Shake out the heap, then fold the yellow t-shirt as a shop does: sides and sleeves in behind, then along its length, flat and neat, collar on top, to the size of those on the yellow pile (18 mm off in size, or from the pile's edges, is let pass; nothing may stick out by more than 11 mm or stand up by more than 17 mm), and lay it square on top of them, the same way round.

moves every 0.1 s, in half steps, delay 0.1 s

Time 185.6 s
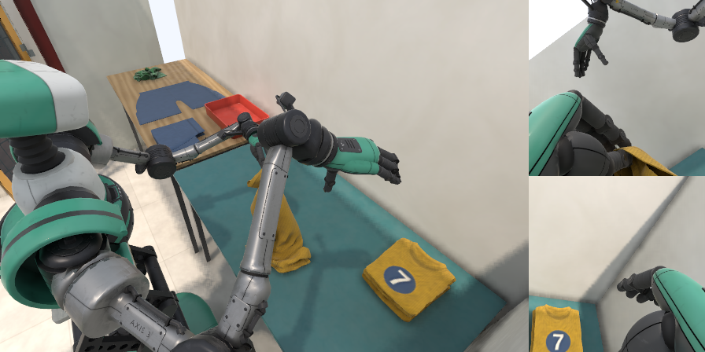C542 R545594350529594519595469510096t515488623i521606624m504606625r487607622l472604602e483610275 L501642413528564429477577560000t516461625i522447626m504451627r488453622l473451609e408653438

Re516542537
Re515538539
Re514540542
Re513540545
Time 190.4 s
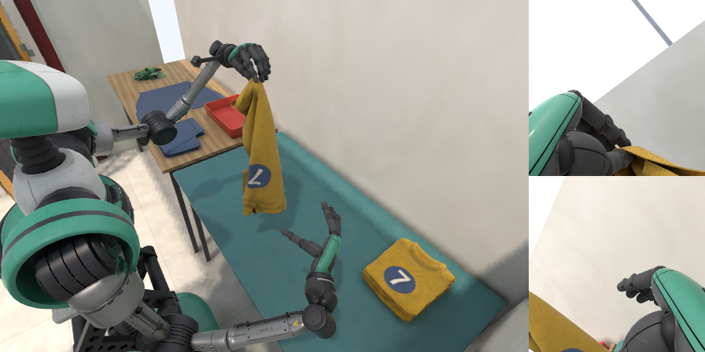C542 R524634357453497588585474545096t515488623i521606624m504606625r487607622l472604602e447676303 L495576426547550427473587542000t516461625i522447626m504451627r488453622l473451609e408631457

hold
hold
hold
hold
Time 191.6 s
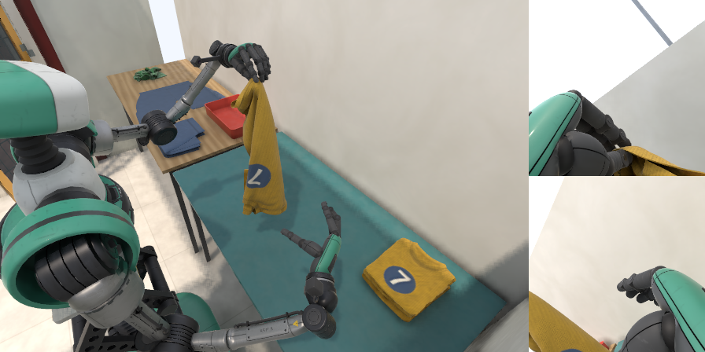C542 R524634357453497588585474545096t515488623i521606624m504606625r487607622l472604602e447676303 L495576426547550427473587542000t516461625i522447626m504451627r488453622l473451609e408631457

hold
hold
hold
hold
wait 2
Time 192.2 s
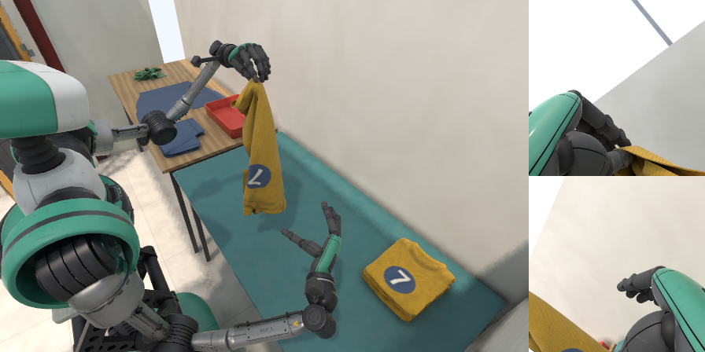C542 R524634357453497588585474545096t515488623i521606624m504606625r487607622l472604602e447676303 L495576426547550427473587542000t516461625i522447626m504451627r488453622l473451609e408631457

hold
hold
hold
hold
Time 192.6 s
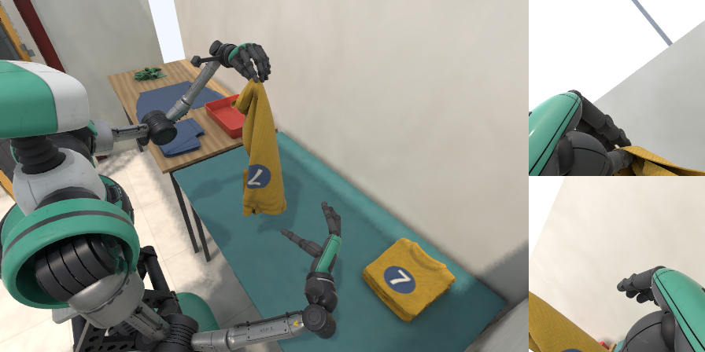C542 R524634357453497588585474545096t515488623i521606624m504606625r487607622l472604602e447676303 L495576426547550427473587542000t516461625i522447626m504451627r488453622l473451609e408631457

hold
hold
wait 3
R496496504498502501500t500502501i500498501m500498500r500498500l500499501 L498502501500498500500
R494490510t500507501i500493501m500492500r500492500l500495503 L498502501500494500500
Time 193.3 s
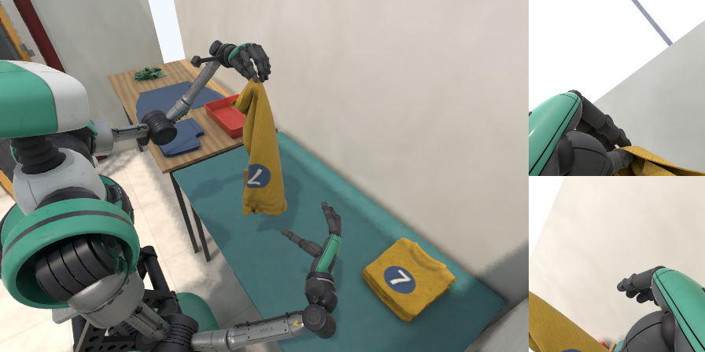C542 R524634357453497588586474545096t515488623i521606624m504606625r487607622l472604602e447676303 L495576426547550427473587542000t516461625i522447626m504451627r488453622l473451609e408631457

R488482517496504502500t500511501i500489501m500488500r500488500l500492504e496500506 L497500504500488500500
R484476521494506501500t500512500i500487500m500488500r500488500l501492504e494502505 L498500505500484500500
R480470528492508502500t500504501i500499500m500499500r500495500e495502498 L496500506500480500500
R478466531490508503500t500517501i500493501m500496500r500495500l500495502e497500495 L496502506500476500500
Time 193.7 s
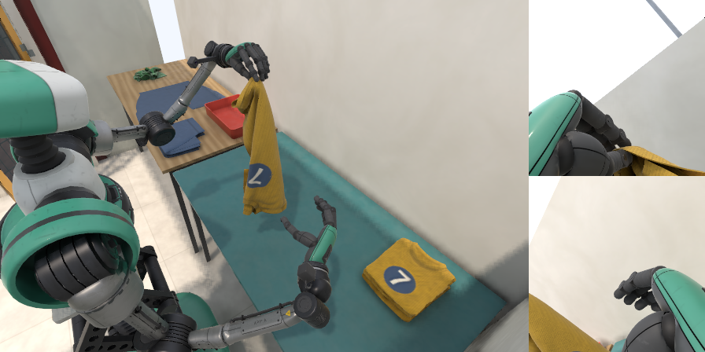C542 R521629362457501590588477542077t515501624i521592625m504594625r488593622l472595607e446676304 L495576427555550433468586539000t516461625i522447626m504451627r488453622l473451609e405633459

R477462534488508504500t500504500i500497500m500496500l500499500e502498495 L496498506501476497500
R477462534490508503500t500512500i500493500l500498501 L496498506502476499500
R478464533490510503500t500495499i500502499m500499500 L496500506500474500500
R478462533490510503500i500501500m500499500l500498501 L496500506500474500500
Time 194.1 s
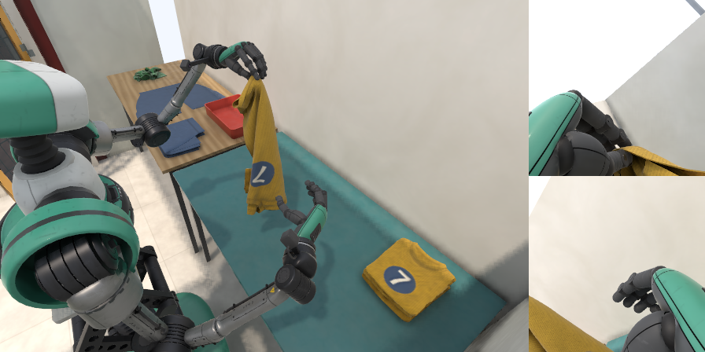C542 R516621370463507593591482538064t515510625i521588626m504590625r488590622l472593608e446676303 L495576429567550445461586532000t516461625i522447626m504451627r488453622l473451609e399636462

R477462534490508503500 L499500507500476500500
R477462534490508503500 L499500507500476500500
R479462535490510503500 L498500505500476500500
R479462535490510503500 L498500505500476500500
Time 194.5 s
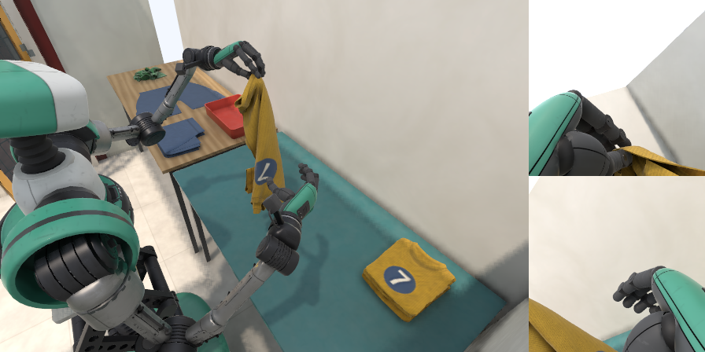C542 R512612377469514594594487533070t515505624i521589626m504590625r488590622l472591608e451674301 L495575431576550459456586524000t516461625i522447626m504451627r488453622l473451609e393636465

R477462534488508504500 L498500505500476500500e477492516
R477462534487508502500e543478514 L498500505500476500500
R478462536489508501500 L498500505502474499500
R478462536490508503500 L498500505502474499500
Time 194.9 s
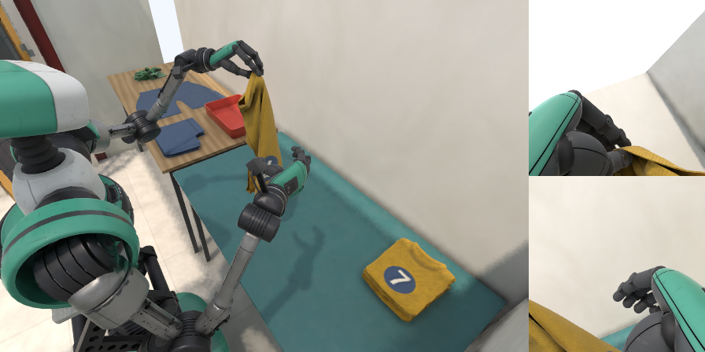C542 R507605384474520594595491528070t515505624i521589626m504590625r488590622l472591608e457671302 L495575433581550471452586517000t516461625i522447626m504451627r488453622l473451609e390635467

R477464534490508503500 L500502504500476500500
R478464533490510503500 L500500504500476500500
R478462533490510503500 L500500504500476500500
R477462534490508503500 L500500504500476500500
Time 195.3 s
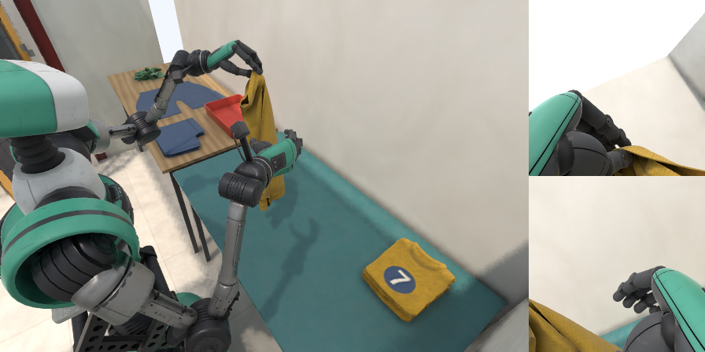C542 R503597392480527594597495522070t515505624i521589626m504590625r488590622l472591608e467664306 L495575435586550487451587508000t516461625i522447626m504451627r488453622l473451609e390636467

R478462536490508503500e551450544 L501502506500474500500
R479462535490510503500e546448548 L499500507500474500500
R481466529490508503500e539450543 L499500507500478500500
R483474524492506502500 L500500504502482499500
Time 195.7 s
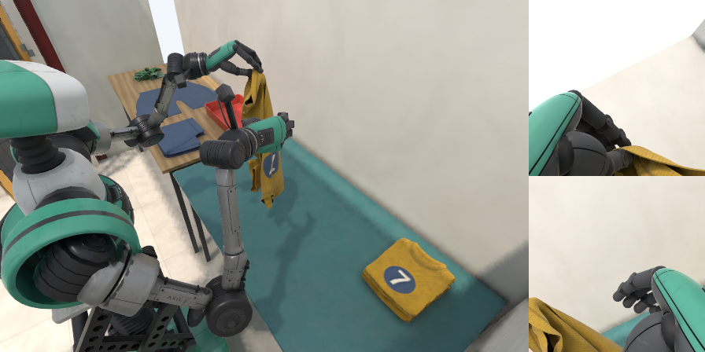C542 R498588399485534593599499516070t515504624i521589626m504590625r488590622l472591608e478654315 L495574437587550503450587498000t516461625i522447626m504451627r488453622l473451609e393638464

R487482518494504501500 L501502502502486499500
R490486512 L500500500500490500500
hold
hold
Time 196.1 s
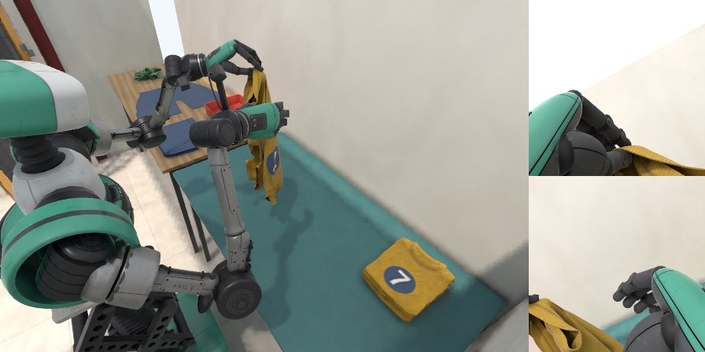C542 R496584403488537592599500513070t515504624i521589626m504590625r488590622l472591608e482646320 L495574438586550511451587494000t516461625i522447626m504451627r488453622l473451609e396638463

R500502500
hold
hold
hold
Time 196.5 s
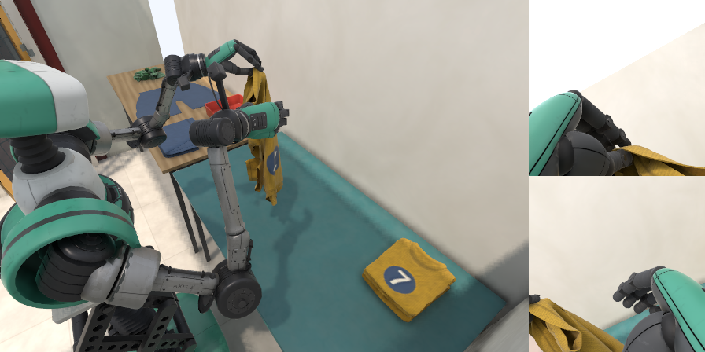C542 R496584403487537592599500514070t515504624i521589626m504590625r488590622l472591608e483646321 L495574438586550511451587494000t516461625i522447626m504451627r488453622l473451609e396638463

hold
R500502500498502501500
hold
R500502500500500500500
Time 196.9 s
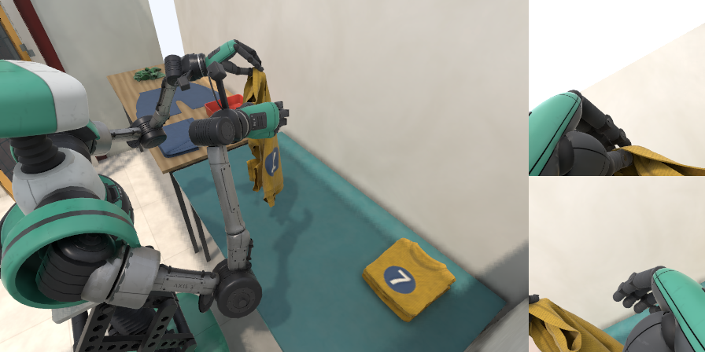C542 R496584403488538592599501513070t515504624i521589626m504590625r488590622l472591608e483646321 L495574438586550511451587494000t516461625i522447626m504451627r488453622l473451609e396638463

hold
hold
hold
hold
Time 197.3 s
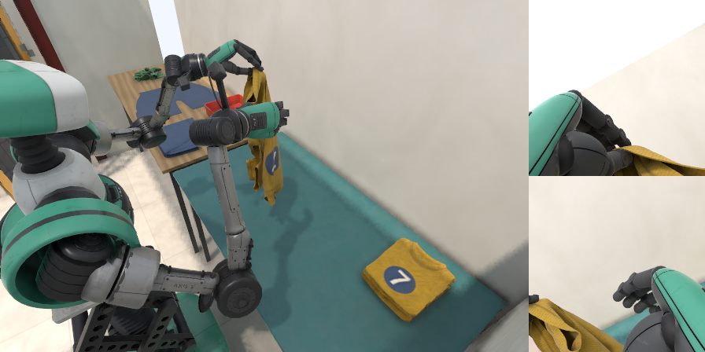C542 R496584403488537592599500513070t515504624i521589626m504590625r488590622l472591608e483646321 L495574438586550511451587494000t516461625i522447626m504451627r488453622l473451609e396638463

hold
hold
hold
hold
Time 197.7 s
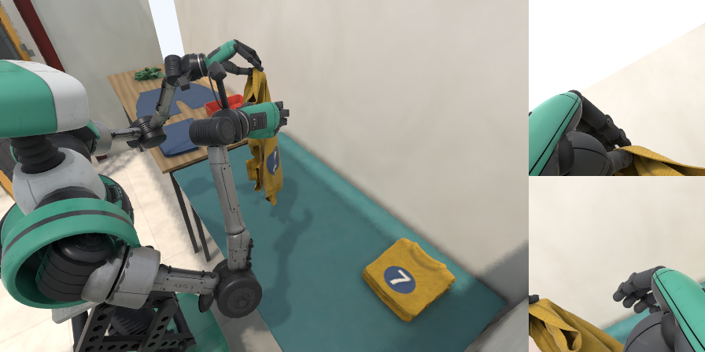C542 R496584403488537592599500513070t515504624i521589626m504590625r488590622l472591608e483646321 L495574438586550511451587494000t516461625i522447626m504451627r488453622l473451609e396638463

hold
hold
hold
hold
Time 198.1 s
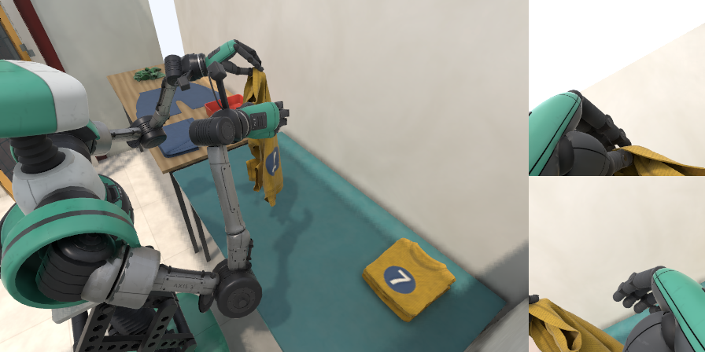C542 R496584403488537592599500513070t515504624i521589626m504590625r488590622l472591608e483646321 L495574438586550511451587494000t516461625i522447626m504451627r488453622l473451609e396638463

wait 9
R496502506t500503500i500499500m500497500r500497500l500497501
R495502512t500505500i500493500m500491500r500491500l500495501
R491502518t500505500i500490500m500495500r500495500l500495500
R489504523t500505500i500497500m500495500r500495500l500496500
R487504531t500504500i500496500m500496500r500497500l500496500
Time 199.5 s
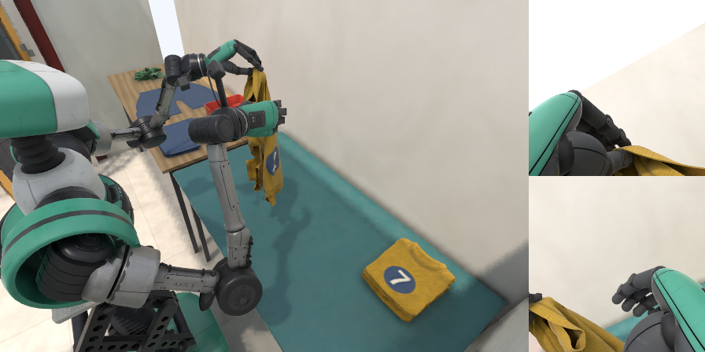C542 R495584405488537592599500513060t515509624i521583626m504583625r488583622l473586610e483645322 L495574438586550511451587494000t516461625i522447626m504451627r488453622l473451609e396638463

R485504537t500507500i500495500m500495500r500495500l500495500e498494528
R486506538t500504500i500496500m500495500r500495500e497496530
R486506538t500504500i500495500m500495500r500495500l500496500
R487508538t500504500l500496500e505486511
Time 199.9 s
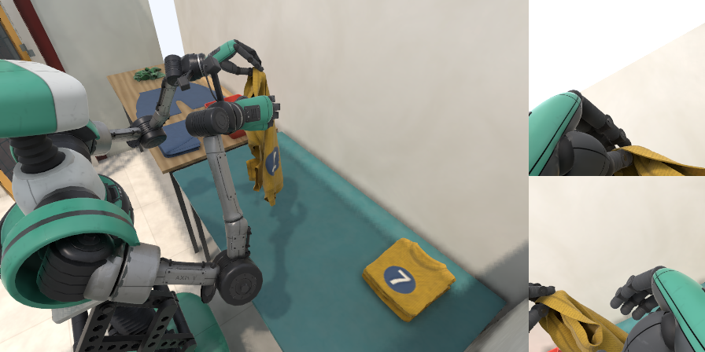C542 R492585413488537592599500513048t515515624i521578626m504578625r488579622l473580609e483644327 L495574438586550511451587494000t516461625i522447626m504451627r488453622l473451609e396638463

R490510538t499500500i500498500m500499500r500498500l500497500e509480500
R494512532t500508499i500495499m500497499e505486502 L499502498
R495512527t500502500i500499500m500499500
R496510520t501505499i500497499m500498499
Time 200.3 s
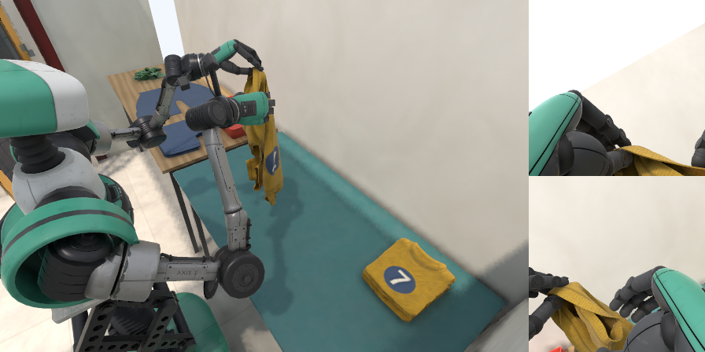C542 R490587422488538592599500513038t515520624i521573625m504574625r488575622l472577609e483642329 L495574438586550511451587494000t516461625i522447626m504451627r488453622l473451609e396638462

R498506514t500498500i500502500m500501500
R499504507
hold
hold
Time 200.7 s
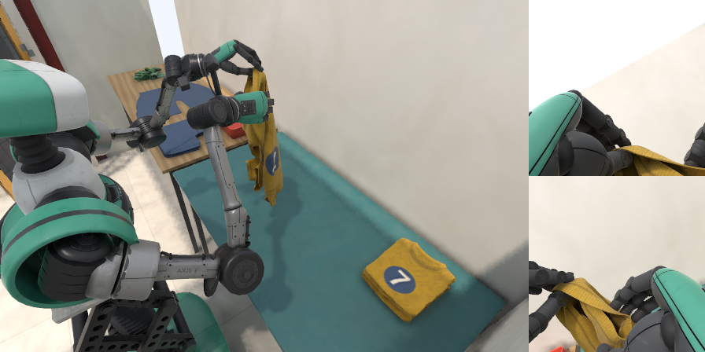C542 R490588425488537592599500513039t515520624i521574625m504574625r488575622l472577609e483642330 L495574438586550511451587494000t516461625i522447626m504451627r488453622l473451609e396638463

Rt500502500i500497500m500498500r500497500l500497500
Rt500504500i500495500m500496500r500495500l500495500
Ri500495500m500496500r500495500l500495500
Rt500504500i500495500m500496500r500495500l500495500
Ri500495500m500496500r500495500l500495500
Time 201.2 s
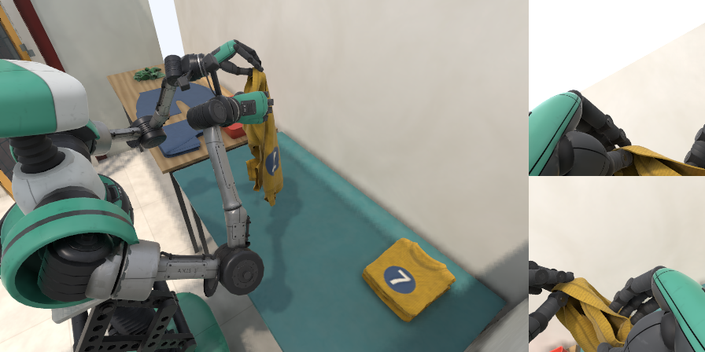C542 R490588424488537592599500513033t515522624i521570625m504571625r488571622l472572609e483642330 L495574438586550511451587494000t516461625i522447626m504451627r488453622l473451609e396638463

Rt500503500i500495500m500496500r500495500l500495500
Rt500503500i500495500m500496500r500495500l500495500
Rt500503500i500495500m500496500r500495500l500495500
Rt500503500i500495500m500496500r500495500l500495500
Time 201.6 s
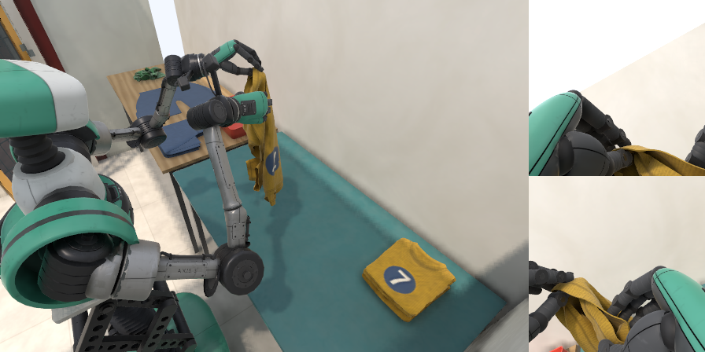C542 R490588424488537592599500513024t515526624i521564625m504566625r488565622l472566609e483642330 L495574438586550511451587494000t516461625i522447626m504451627r488453622l473451609e396638463

Rt500504500i500495500m500496500r500495500l500495500
Rt500504500i500495500m500496500r500495500l500494500
Rt500504500i500494500m500496500r500495500l500494500
Rt500504500i500494500m500496500r500495500l501494500
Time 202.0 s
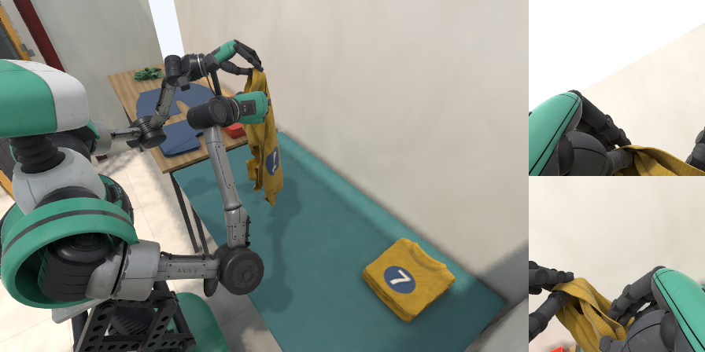C542 R490588424488537592599500513014t515530624i521558626m504561625r488558622l472560609e483642330 L495574438586550511451587494000t516461625i522447626m504451627r488453622l473451609e396638463

Rt500504500i500494499m500496500r500494500l501494500
Rt500504500i500494499m500496500r500494500l500494500
Rt500504500i500495499m500496500r500494500l500495500
Rt499504500i500496499m500496500
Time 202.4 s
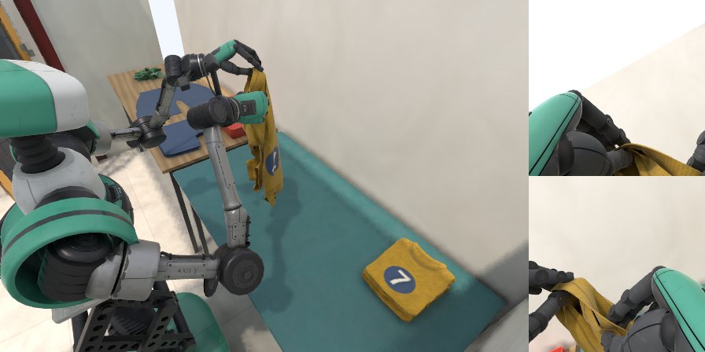C542 R490588424488537592599500513004t516534624i521551625m504556625r488551622l472552610e483642330 L495574438586550511451587494000t516461625i522447626m504451627r488453622l473451609e396638463

Rt500505500m500495500
Rt500506500m500495500
Rt500507500m500495500
Rm500495500
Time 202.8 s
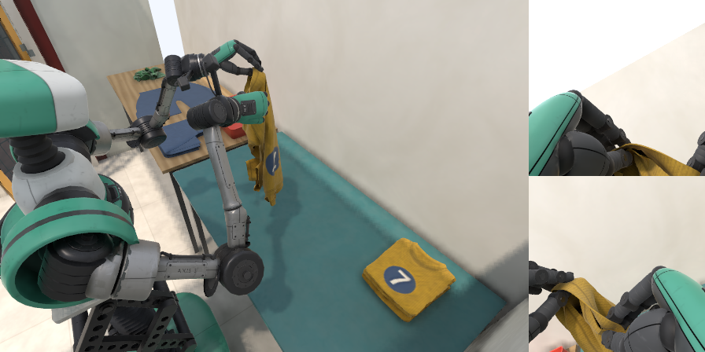C542 R490588424488537592599500513000t515536625i521550626m504551626r488548622l472549609e483642330 L495574438586550511451587494000t516461625i522447626m504451627r488453622l473451609e396638463

Rt502518494i499491497m500496498
Rt504531486i498483493m501492495
Rt506541478i497477489m501489493
Rt506539479
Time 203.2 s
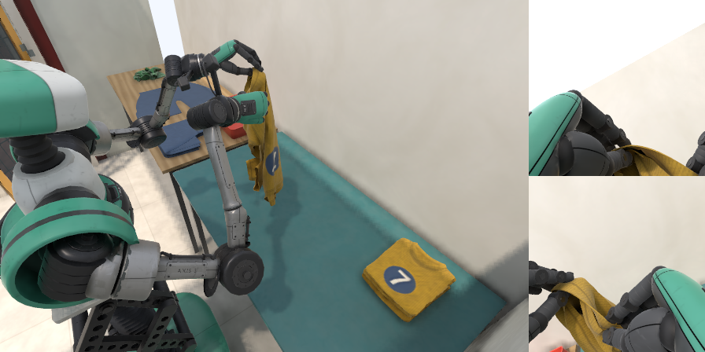C542 R490588424488537592599500513000t514539625i521550626m504550626r488548622l472549609e483642330 L495574438586550511451587494000t516461625i522447626m504451627r488453622l473451609e396638463

hold
hold
hold
hold
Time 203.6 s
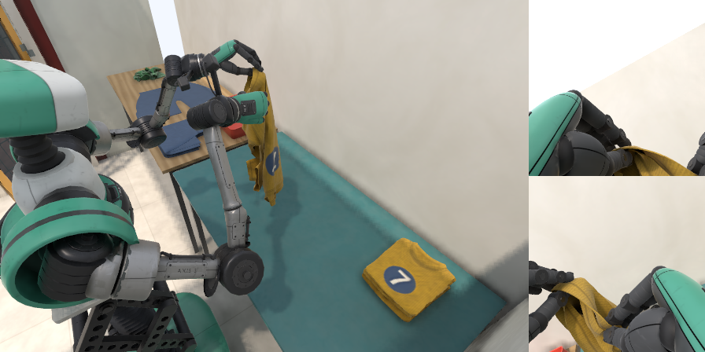C542 R490588424488537592599500513000t514539625i521550625m505550626r488548622l472549609e483642330 L495574438586550511451587494000t516461625i522447626m504451627r488453622l473451609e396638463

hold
hold
Li497522490m502512493r500499500
Lt502477489i498509496m500500497r499491501l497491503
Lt499510500i499484501m501476501r498474502l498480503
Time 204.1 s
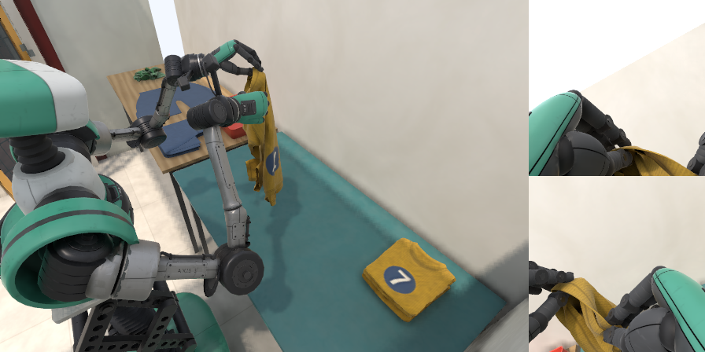C542 R490588424488537592599500513000t514539625i521550625m505550626r488548622l472549609e483642330 L495574438586550511451587494000t516461625i522447626m503451626r488453622l473451609e396638463

Lt499532500i499471500m501462501r499460501l499464500
Lt499539500i500469499m502465499r500469499l502469497
Lt500531498m501482498r502484498l502480496
Lt500512499i500490499m501493499r501494498l502492497
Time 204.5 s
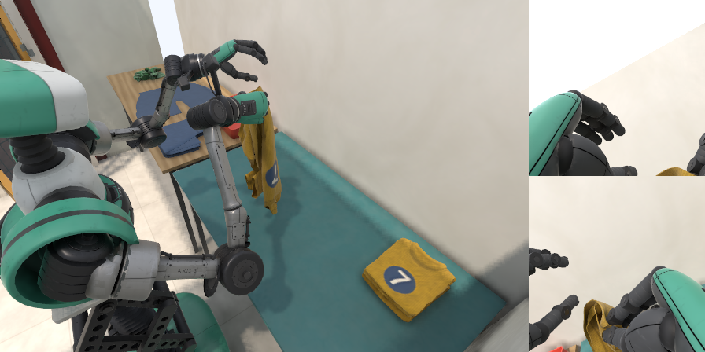C542 R490588424488538592599501513000t514539625i521550625m505550626r488548622l472549609e483642330 L495574438586550511451587494051t515485626i521421627m503418627r486416624l470417611e396638463

Lt500502500i500496499r501497499
Ll501500500
hold
Lt500499500
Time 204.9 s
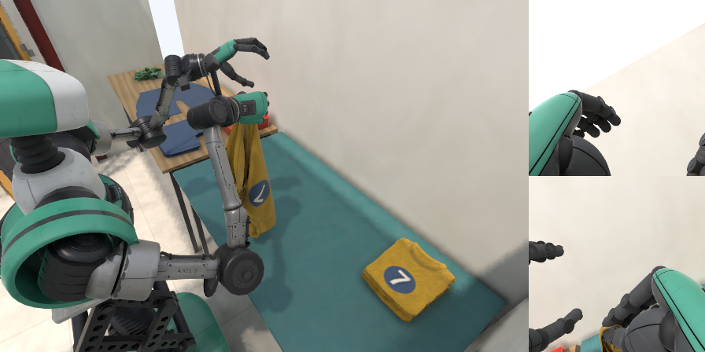C542 R490588424488538592599500513000t514540625i521550625m505550626r488548622l472549609e483642330 L495574438586550511451587494071t515497624i521411625m504411626r487410622l472409608e396638463

L496500500
L490496498l500499500
L479488499498502501500
R501502497 L466480504496506502500l500499500
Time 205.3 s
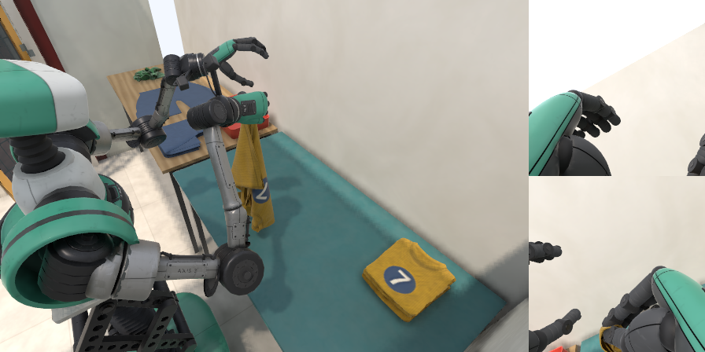C542 R490588424488537592599500513000t514540625i521550625m505550626r488548622l472549609e483642330 L494574438586550511451587494070t515496625i521411625m504411626r488410622l473410609e395638463

R503502492 L446468509495508503500
R505500488 L432462516493508504500
R506498490497498499500 L435474521487508506500
R506498490 L445492525482508509500
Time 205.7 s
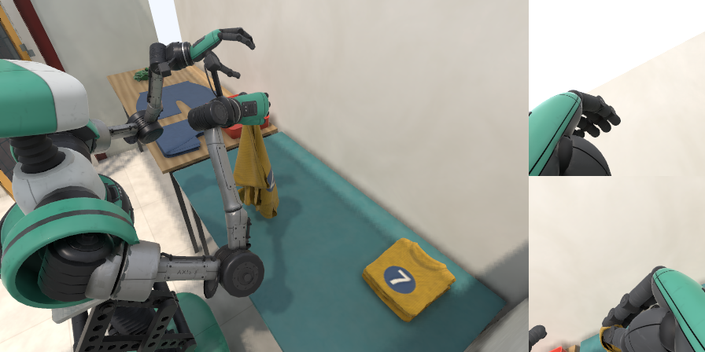C542 R491588423488538592599500513000t514540625i521550625m505550626r488547622l472549609e484642328 L482567441585552504448585493070t515496625i521411625m504411626r488410622l473409609e390634468

R509492491495498498500 L454512529477508512500
R512484492493496499500 L459528534473508513500
R513476494493496499500 L461540539473506513500
R511472495492496497500 L461550542473506513500
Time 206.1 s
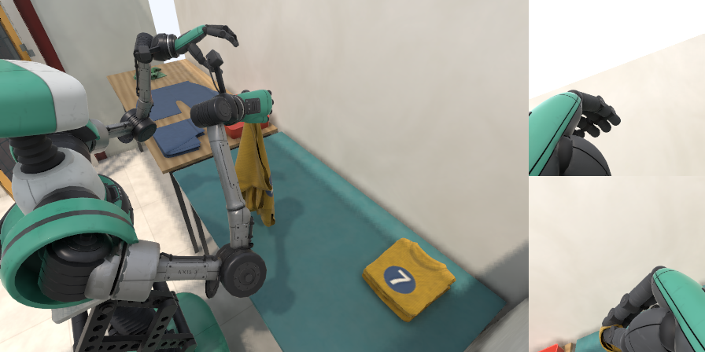C542 R493585421486542590599500516000t514540625i521550625m505550626r488547622l472549609e486637328 L472570447580559489440578481070t515496625i521411625m504411626r488410622l473409609e382637469

R511470495492496497500 L462560541471508514500
R512468492493496499500e510464515 L464566540471508514500
R512468492493496499500e509464518 L468568538473506513500
R511468495492496497500 L471570537473506513500
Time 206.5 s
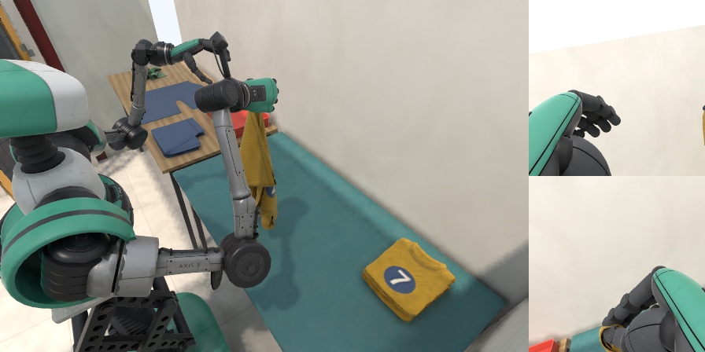C542 R495578419484547587598500519000t514540625i521550625m505550626r488547622l472549609e488630331 L464583455573562472432566469070t515496625i521411625m504411626r488410622l473409609e371647467

R512472496492496497500 L477572534471506514500
R512474496493496499500 L478570529470506512500
R509480496493498499500 L480568523471504510500
R506484495495498498500 L484566521471500505500
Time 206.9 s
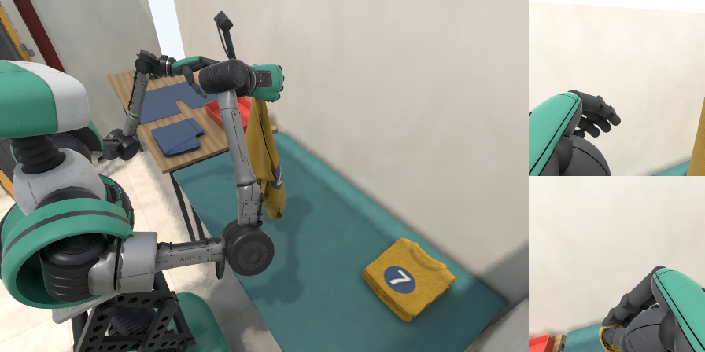C542 R498573419482552584598500522000t514540625i521550625m505550626r488547622l472549609e490624332 L459596461566561457425554461070t515496625i521411625m504411626r488410622l473409609e365653463

R504488496495498498500 L485566519470498504500
R504490496495498498500 L486568516470496504500
R505488497495498498500 L487570515470494502500
R505490497495498498500 L488572513470494502500
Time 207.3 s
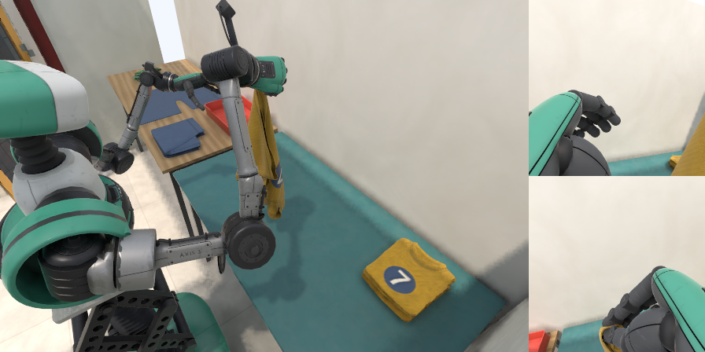C542 R499569418481556581597500523000t514540625i521550625m505550626r488547622l472549609e490620333 L456610465565552445424541449070t515496625i521411625m504411626r488410622l473409609e359663454

R505492497495498498500 L488574513470494502500
R505494497495498498500 L489574510470496502500
R504494498495498498500 L493566508474496502500
R501496497496500500500e503482496 L497556504479496502500
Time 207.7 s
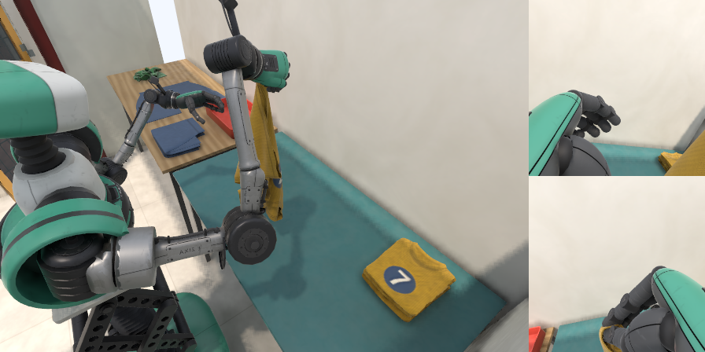C542 R500567417480559578597499525000t514540625i521550625m505550626r488547622l472549609e491616333 L453625467567539437426527438070t515496625i521411625m504411626r488410622l473409609e354671442

Re504486489 L499544503483496502500
R502500499497500499500 L498532501489498501500
Re503490492 L497516499496500500500
hold
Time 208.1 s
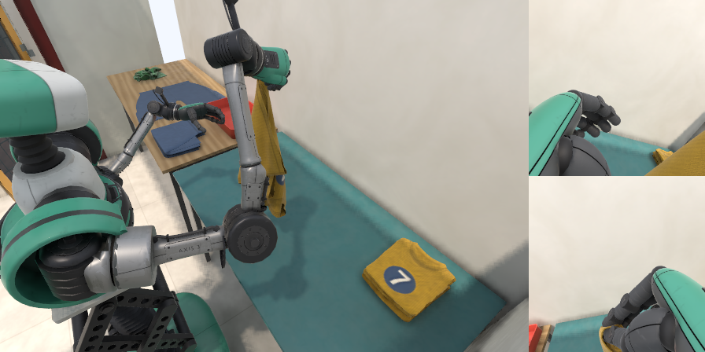C542 R500567417481561576597500525000t514540625i521550625m505550626r488547622l472549609e491613332 L453634468568531434427518434070t515496625i521411625m504411626r488410622l473409609e352674435

L500502500
hold
hold
L500502500
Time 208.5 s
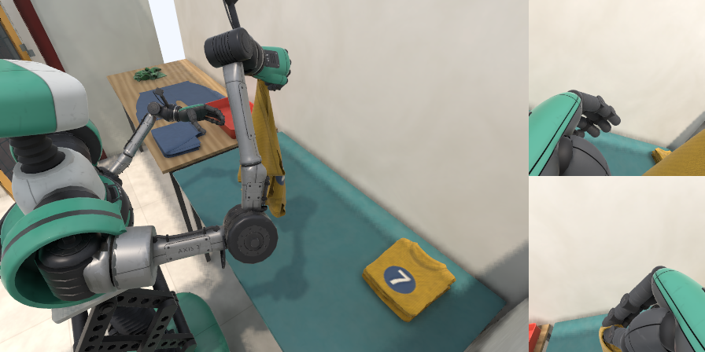C542 R500567417481562576597500525000t514540625i521550625m505550626r488547622l472549609e491612331 L453634468568531433427517434070t515496625i521411625m504411626r488410622l473409609e352674435

hold
hold
hold
hold
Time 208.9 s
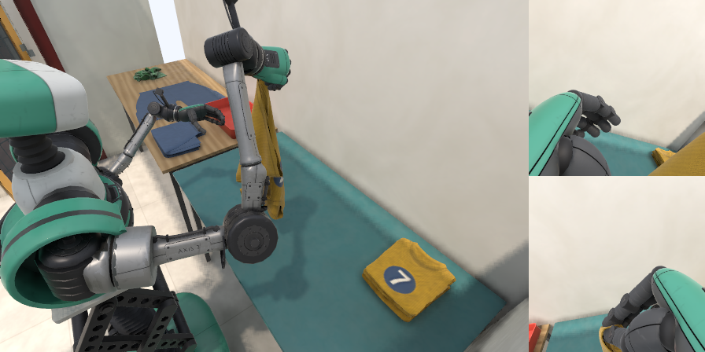C542 R500567417481562576597500525000t514540625i521550625m505550626r488547622l472549609e491612331 L453634468568531433427517434070t515496624i521411625m504411626r488410622l473409609e352674435

hold
hold
hold
hold
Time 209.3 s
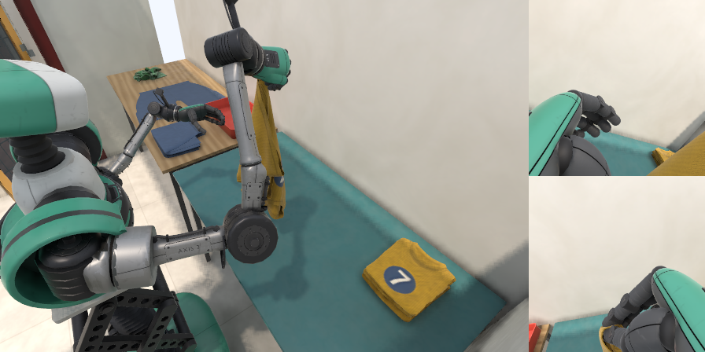C542 R500567417481562576597500525000t514540625i521550625m505550626r488547622l472549609e491612331 L453634468568531433427517434070t515496625i521411625m504411626r488410622l473409609e352674435

hold
hold
hold
hold
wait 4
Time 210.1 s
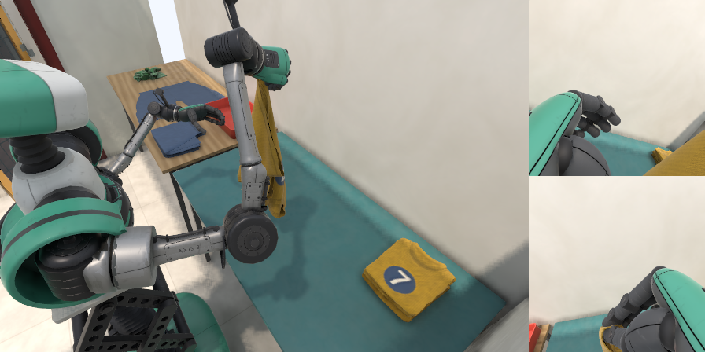C542 R500567417481562576597500525000t514540625i521550625m505550626r488547622l472549609e491612331 L453634468568531434427517434070t515496625i521411625m504411626r488410622l473409609e352674435

hold
hold
hold
hold
